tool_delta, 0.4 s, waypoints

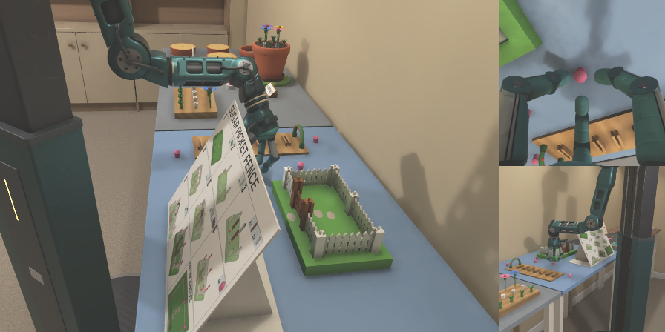R 47 516 879, 0 100 0, -71 0 70, 35, tips 0 -25 152, 23 13 152, -22 13 152. Base. Camera 559, 3 51 86, 100 -5 0

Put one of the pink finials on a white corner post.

R500499524501500499501t500499500i500500500m500500500 B500500500
